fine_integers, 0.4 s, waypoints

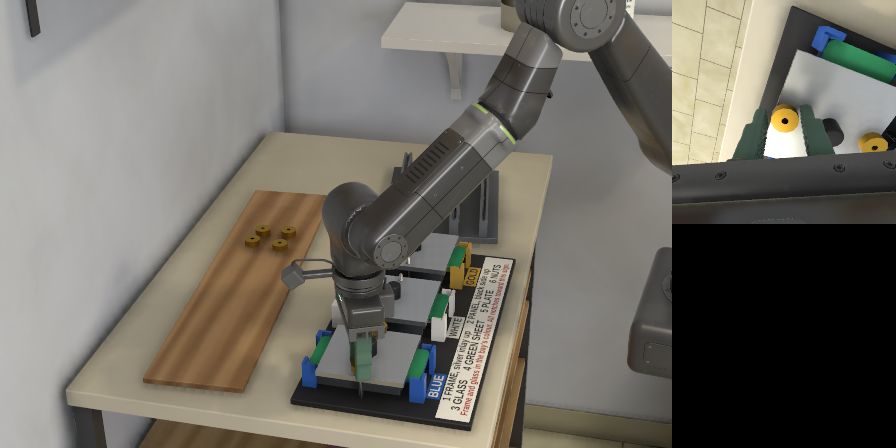R 493 360 68, 0 0 -100, 53 -85 0, 32. Base. Camera 17 1526 948, 35 -81 -47, -92 -39 -2
49287,35992,6828,-30185,-8704,80,3218,0,0,0

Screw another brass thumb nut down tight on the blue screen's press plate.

49289,35964,6825,-30857,-5811,83,0,1,0,0
